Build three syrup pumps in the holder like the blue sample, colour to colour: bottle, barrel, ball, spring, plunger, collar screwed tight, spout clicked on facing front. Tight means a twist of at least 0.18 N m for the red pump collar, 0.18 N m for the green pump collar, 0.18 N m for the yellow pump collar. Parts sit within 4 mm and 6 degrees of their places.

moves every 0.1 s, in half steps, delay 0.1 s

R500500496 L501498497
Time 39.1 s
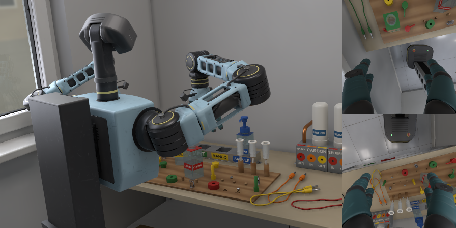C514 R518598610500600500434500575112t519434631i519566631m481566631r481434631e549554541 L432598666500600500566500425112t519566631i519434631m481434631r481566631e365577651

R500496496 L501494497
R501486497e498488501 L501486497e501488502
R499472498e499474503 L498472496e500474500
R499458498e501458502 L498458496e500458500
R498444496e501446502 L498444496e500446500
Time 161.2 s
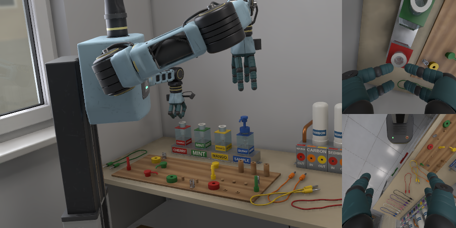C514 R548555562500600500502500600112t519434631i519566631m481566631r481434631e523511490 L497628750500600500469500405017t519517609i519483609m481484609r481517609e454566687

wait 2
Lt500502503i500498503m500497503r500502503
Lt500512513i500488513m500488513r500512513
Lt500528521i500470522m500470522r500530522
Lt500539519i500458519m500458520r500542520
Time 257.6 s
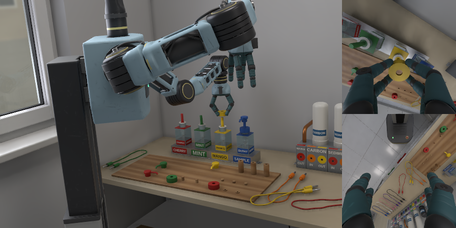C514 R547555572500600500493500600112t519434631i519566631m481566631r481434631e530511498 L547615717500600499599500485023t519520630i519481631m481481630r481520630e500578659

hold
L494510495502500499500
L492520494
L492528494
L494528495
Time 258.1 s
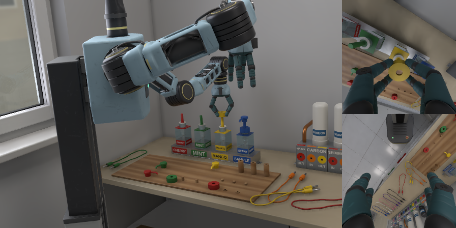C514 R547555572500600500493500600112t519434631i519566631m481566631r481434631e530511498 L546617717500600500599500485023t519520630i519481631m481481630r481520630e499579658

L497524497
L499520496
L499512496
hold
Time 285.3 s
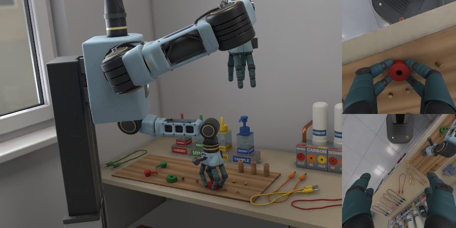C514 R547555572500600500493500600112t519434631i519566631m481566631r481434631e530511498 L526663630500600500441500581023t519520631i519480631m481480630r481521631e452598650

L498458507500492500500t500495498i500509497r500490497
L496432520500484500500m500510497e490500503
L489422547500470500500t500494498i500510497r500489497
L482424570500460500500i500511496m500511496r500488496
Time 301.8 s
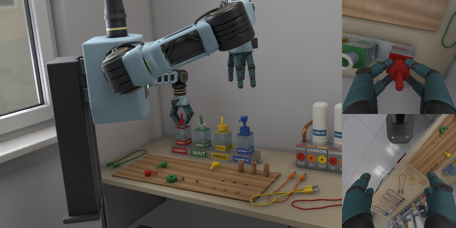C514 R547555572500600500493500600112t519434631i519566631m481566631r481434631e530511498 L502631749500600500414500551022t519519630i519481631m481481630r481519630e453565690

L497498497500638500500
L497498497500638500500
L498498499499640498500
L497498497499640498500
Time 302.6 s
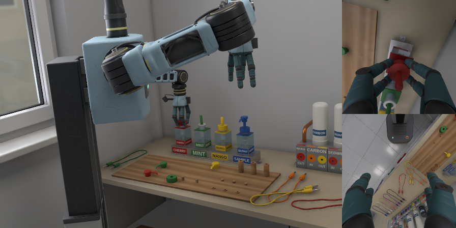C514 R547555572500600500493500600112t519434631i519566631m481566631r481434631e530511498 L502631749500600500544500590022t519519630i519481631m481481630r481519630e452560692

hold
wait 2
Lt499495498i501509497m501508497r501491497
Lt500498499i500503499m500503499r500497499
Lt500501500i500499500m500499500r500501500
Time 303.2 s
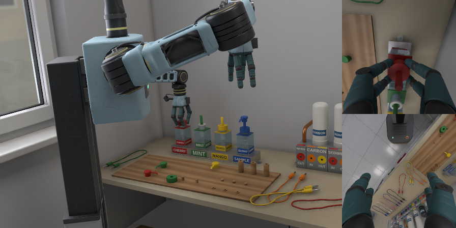C514 R547555572500600500493500600112t519434631i519566631m481566631r481434631e530511498 L502631749500600500553500585022t519519630i519480631m481481630r481520630e452560692

Lt500503500i500497500m500497500r500503500
Lt500505500i500495500m500495500r500505500
Lt500507500i500494500m500494500r500506500
Lm500495500r500506500
Lr500503500
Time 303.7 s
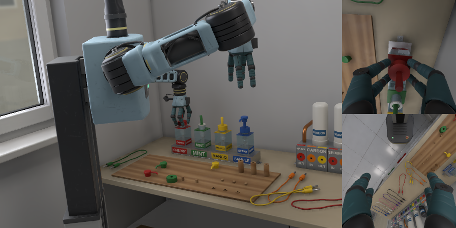C514 R547555572500600500493500600112t519434631i519566631m481566631r481434631e530511498 L502631749500600500553500585034t519525630i519475631m481475631r481525631e452560692

L497496497500492500500
L497498497500458500500t500500501
L497498497500416500500
L499498496500384500500
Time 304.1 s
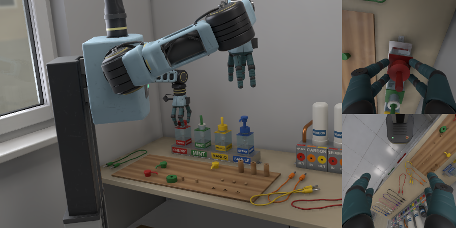C514 R547555572500600500493500600112t519434631i519566631m481566631r481434631e530511498 L502631749500600500543500590038t519527631i519473631m481473631r481527631e452560692

L499498498500368500500e505506496
L499498496501362502500
L497498497501362502500
L497498497501362502500
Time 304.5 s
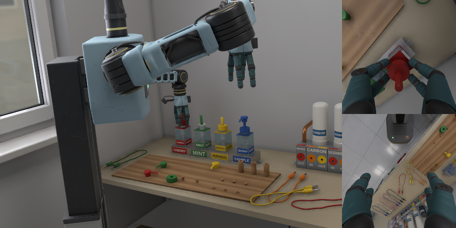C514 R547555572500600500493500600112t519434631i519566631m481566631r481434631e530511498 L502631749500600499473500596038t519527631i519473631m481473631r481527631e453561691

L497498497502362499500
L497498497502360499500
L497498497500360500500
L497496497500360500500
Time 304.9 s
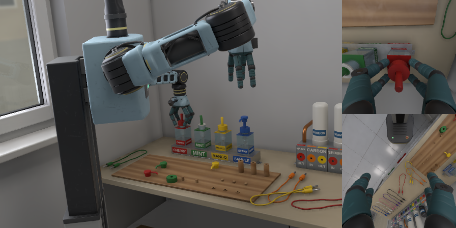C514 R547555572500600500493500600112t519434631i519566631m481566631r481434631e530511498 L502631749500600500414500550038t519527631i519473631m481473631r481527631e453564690

L499498496500360500500
L499498496500362500500
L499498496500362500500
L497498497500362500500
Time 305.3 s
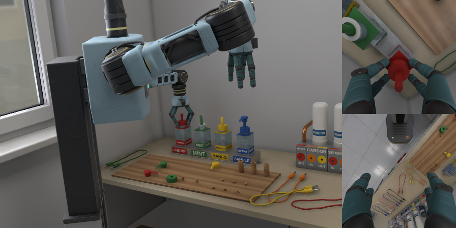C514 R547555572500600500493500600112t519434631i519566631m481566631r481434631e530511498 L502631749500600500403500476038t519527631i519473631m481473631r481527631e454566689

L498498499501360502500
L497498497501360502500
L499498496501360502500
L499498496500360500500
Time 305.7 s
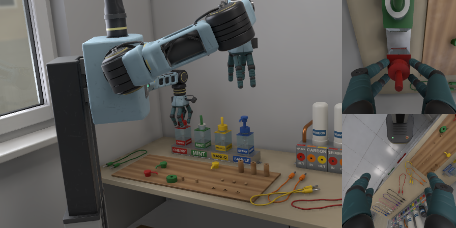C514 R547555572500600500493500600112t519434631i519566631m481566631r481434631e530511498 L502631749500600500448500415038t519527631i519473631m481473631r481527631e456569688

L499498496502362499500
L497498497502362499500
L497498497501362502500
L499498496501360502500
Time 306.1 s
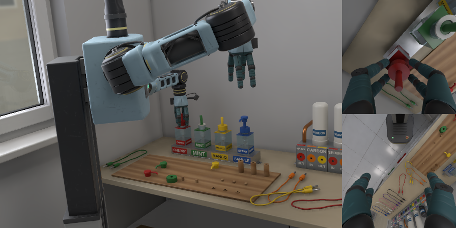C514 R547555572500600500493500600112t519434631i519566631m481566631r481434631e530511498 L502631749500600500522500402038t519527631i519473631m481473631r481527631e458572685

L499498498501360502500
L499498496501360502500e520510490
L499498498502362499500
L499498496502362499500
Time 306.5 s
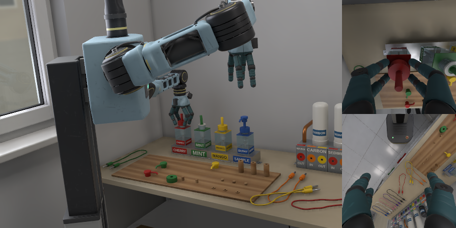C514 R547555572500600500493500600112t519434631i519566631m481566631r481434631e530511498 L502631749500600500584500446038t519527631i519473631m481473631r481527631e461575683

L497498497500362500500t499494500i500505501m500505501r500495501
L499498496501362502500t499498499i500501500m500501500r500499500
L498498499501368502500t500494499i500508499m500507499r500492499
L499498496501404502500t500495500i500505500m500505500r500495500
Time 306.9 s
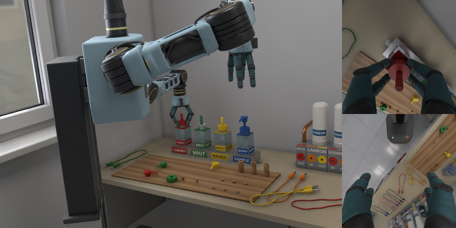C514 R547555572500600500493500600112t519434631i519566631m481566631r481434631e530511498 L502631749500600500598500519032t518524631i519475631m481475631r481525631e464577681

L499498496500444500500t500496500
Lt500501501i500501501m500504501r500496501
L497498497500500500500t500498499i500505499m500504499r500496499
L498498499500544500500t500493497i500511496m500511496r500490496
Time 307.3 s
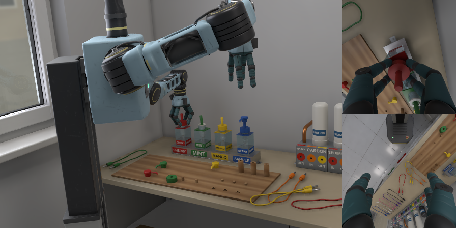C514 R547555572500600500493500600112t519434631i519566631m481566631r481434631e530511498 L502631749500600500587500550027t519522631i519479631m481479631r481521631e467578680

L498500499500590500500t500489497i500515495m500514495r500487495
L498500499500626500500t500493498i500511496m500510496r500489496
L497498497500642500500t500492498i500512496m500511496r500488496e472484517
L497498497500646500500t500492497i500514495m500513495r500487495
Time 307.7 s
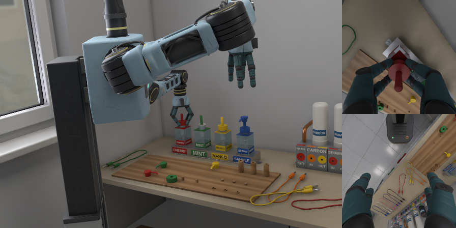C514 R547555572500600500493500600112t519434631i519566631m481566631r481434631e530511498 L502631749500600500600500505023t519520630i519480631m481480631r481520630e465577681

L497498497499648498500t500490497i500516494m500515495r500485495
L498498499499648498500
L498498499499650498500t499491497
L498498499499650498500
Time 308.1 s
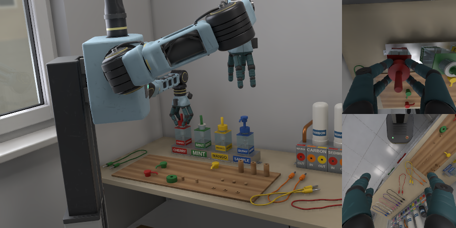C514 R547555572500600500493500600112t519434631i519566631m481566631r481434631e530511498 L502631749499600500572501430022t519519630i519481630m481481630r481519630e461575684

L497498497499648498500
L497498497499648498500
L498498499499648498500
L497498497500650500500
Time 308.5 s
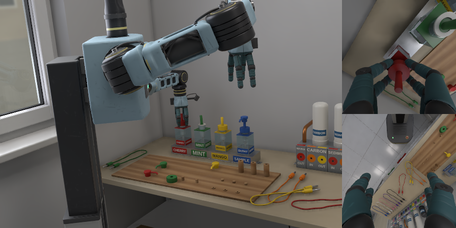C514 R547555572500600500493500600112t519434631i519566631m481566631r481434631e530511498 L502631749500600500497500400022t519519630i519481630m481481630r481519630e458572686

L498498499500650500500
L497498497500650500500
L497498497498648499500
L497498497498648499500
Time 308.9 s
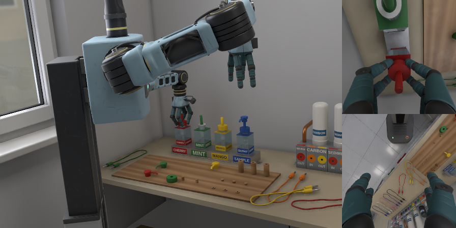C514 R547555572500600500493500600112t519434631i519566631m481566631r481434631e530511498 L502632749500600500424500434022t519519630i519481630m481481630r481519630e455569687

L497498497498648501500
L498498499500648500500
L497498497499648498500
L497498497499650498500
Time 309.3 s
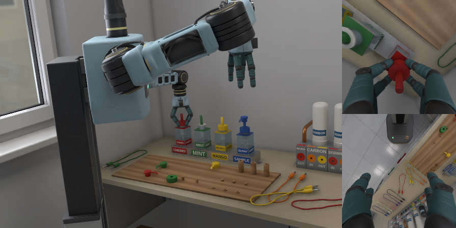C514 R547555572500600500493500600112t519434631i519566631m481566631r481434631e530511498 L502632749500600500401500511022t519519630i519481630m481481630r481519630e454566689

L497498497500650500500
L498498499500650500500
L497498497500648500500
L497498497500648500500
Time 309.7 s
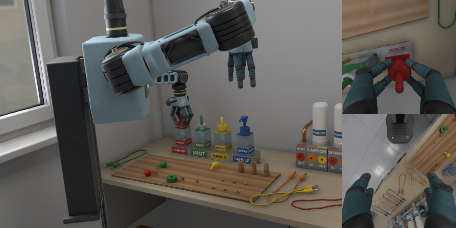C514 R547555572500600500493500600112t519434631i519566631m481566631r481434631e530511498 L502632749500600500441500580022t519519630i519481630m481481630r481519630e453564690

L497498497500648500500
L495498497500650500500t500493498i500514495m500512495r500487495
L496498499499644498500t499493498i500516494m500513495r500485494
L496498499499606498500
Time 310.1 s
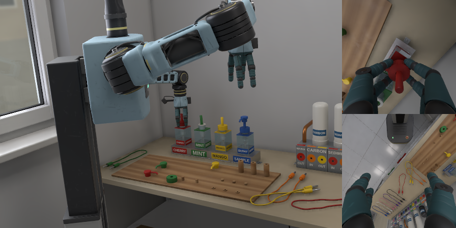C514 R547555572500600500493500600112t519434631i519566631m481566631r481434631e530511498 L502632749500600500517500599020t520517630i519481630m481482630r481519630e453561691

L496498499500562500500
hold
Lt497497499i501513495m501514495r501482494
Li501513495m501514495r501481493
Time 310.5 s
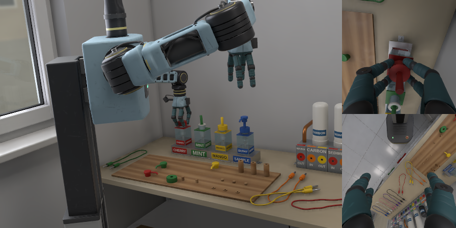C514 R547555572500600500493500600112t519434631i519566631m481566631r481434631e530511498 L502632749500600500550500587016t521515629i519483630m481482630r481521630e453560692

hold
hold
hold
Lt499496499i501510497m501510497r501486496
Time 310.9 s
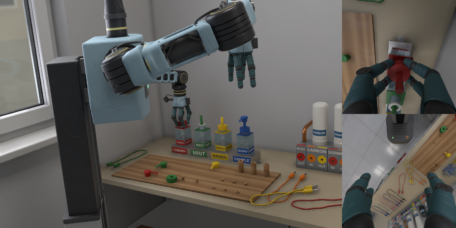C514 R547555572500600500493500600112t519434631i519566631m481566631r481434631e530511498 L502632749500600500550500586018t521516630i519482630m481481630r481521631e453560692

Lt500499500i500503499m500504499r500495499
Lt500501500i500499500m500499500r500501500
Lt500503500i500497500m500497500r500503500
L497498497t499505500i500496500m500495500r500505500
L497498497t499509500i500493500m500492500r500507500
Lt498510501i500493501m500492501r500504501
Lt498506501
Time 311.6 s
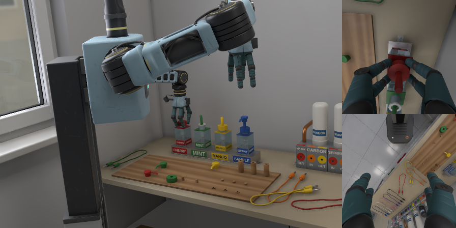C514 R547555572500600500493500600112t519434631i519566631m481566631r481434631e530511498 L502632749500600500551500586028t520521630i519477630m481476630r481525631e453560692

L497492497t499502501i500498501m500499501
L497464497m500501500
L496430495t500501500i500498500m500499500r500502500
L494406487500494500500m500499500
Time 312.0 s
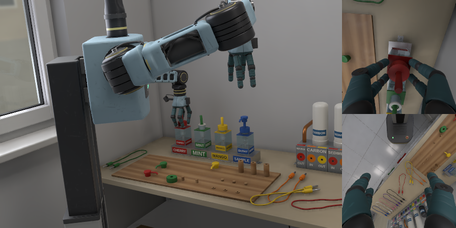C514 R547555572500600500493500600112t519434631i519566631m481566631r481434631e530511498 L502631749500600500551500586039t519527631i519473631m481472631r481527632e452560692

L489400476500486500500
L481420458500472500500t500501500
L473444439500460500500
L469472426500452500500
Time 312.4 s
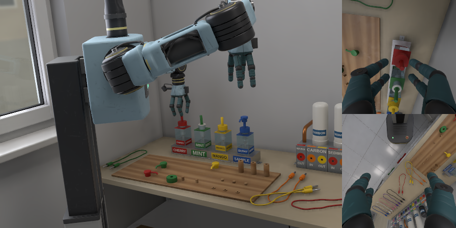C514 R547555572500600500493500600112t519434631i519566631m481566631r481434631e530511498 L501617746500600500546500589041t519529631i519471631m481471631r481529632e446557692

L469488419498450501500
L472504415498450501500e447536464
L476512413498448501500
L478520415498448501500
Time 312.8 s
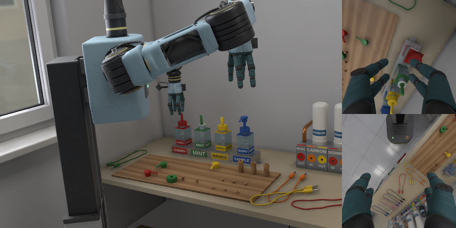C514 R547555572500600500493500600112t519434631i519566631m481566631r481434631e530511498 L496613734500600501521499598042t519529631i519471631m481471631r481529632e436564687

L480524414498448501500
L483528415498448501500
L484530415498450501500
L485532417498450501500
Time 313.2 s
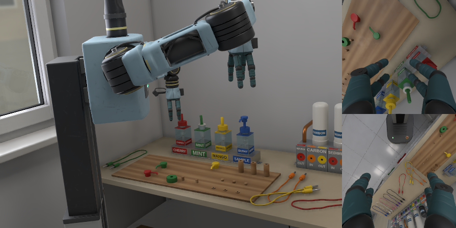C514 R547555572500600500493500600112t519434631i519566631m481566631r481434631e530511498 L493617721500600501493499600042t519529631i519471631m481471631r481529632e429569680

L487534416498450501500
L488534418500450500500
L488536418500448500500
L488538420499450498500
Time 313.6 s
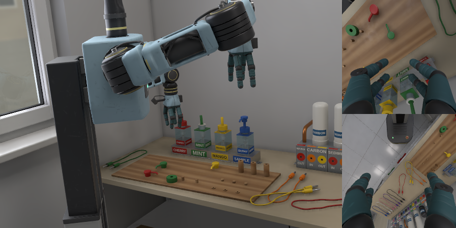C514 R547555572500600500493500600112t519434631i519566631m481566631r481434631e530511498 L491623708499600500466499594042t519529631i519471631m481471631r481529632e424575672

L488540420498450499500
L489540422498450499500
L489540422498450501500
L489540422500450500500
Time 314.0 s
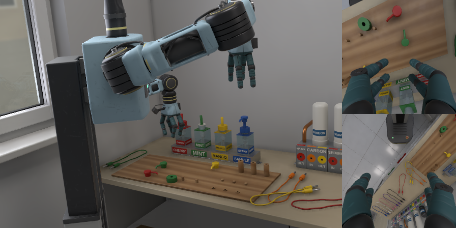C514 R547555572500600500493500600112t519434631i519566631m481566631r481434631e530511498 L490629696500600500441500580042t519529631i519471631m481471631r481529632e421580663

L489542422500450500500
L491542423500450500500
L491542423500450500500e494526426
L491542423500450500500
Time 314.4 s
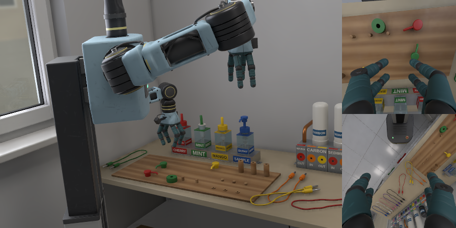C514 R547555572500600500493500600112t519434631i519566631m481566631r481434631e530511498 L488636684500600500421500561042t519529631i519471631m481471631r481529632e418584653

L491544423500450500500
L491544423500450500500
L492546425500450500500
L492546425500450500500
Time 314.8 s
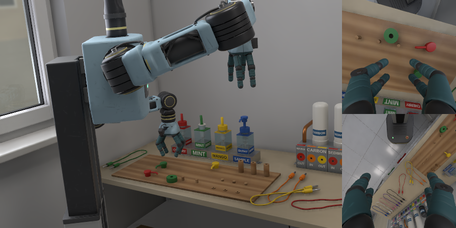C514 R547555572500600500493500600112t519434631i519566631m481566631r481434631e530511498 L487643672500600500407500536042t519529631i519471631m481471631r481529632e417588640

L492546427499450498500
L494542431499452498500
L494538439500458500500
L495526457500472500500
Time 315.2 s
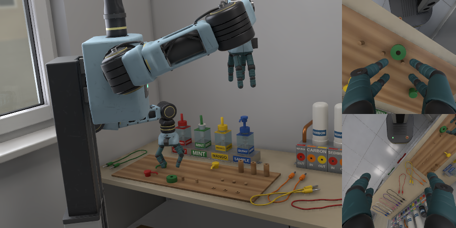C514 R547555572500600500493500600112t519434631i519566631m481566631r481434631e530511498 L486651660500600500400500509042t519529631i519471631m481471631r481529632e417589628

L497514476
hold
hold
hold
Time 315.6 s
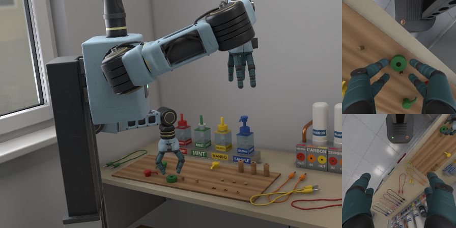C514 R547555572500600500493500600112t519434631i519566631m481566631r481434631e530511498 L486654655500600500400500497042t519529631i519471631m481471631r481529632e417589622

hold
hold
L498522501
L500542500
L500552500
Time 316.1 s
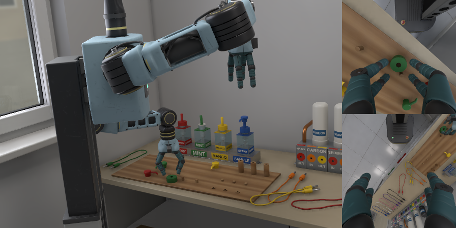C514 R547555572500600500493500600112t519434631i519566631m481566631r481434631e530511498 L486656655500600500400500497042t519529631i519471631m481471631r481529632e417589622

L500544500
L498528501
hold
hold
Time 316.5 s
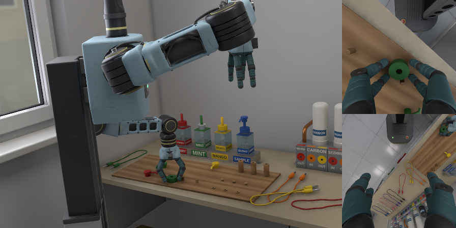C514 R547555572500600500493500600112t519434631i519566631m481566631r481434631e530511498 L486663655500600500400500497042t519529631i519471631m481471631r481529632e419590622

Lt500494500i500506500m500506500r500493500
Lt500488500i500512500m500512500r500487500
Lt500488500i500512500m500512500
Lt500497500i500505499m500505499r500495499
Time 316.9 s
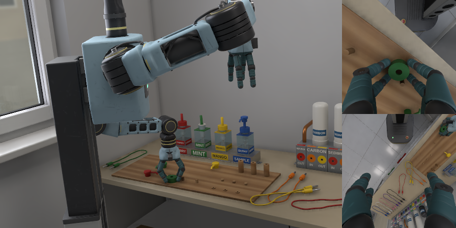C514 R547555572500600500493500600112t519434631i519566631m481566631r481434631e530511498 L486663655500600500400500497028t519521631i519477631m481478631r481522632e419590622

Lt500496498i500509497m500509497r500491497
Lt500492497i500514495m500514495r500486495
Lt500492497i500513496r500487495
hold
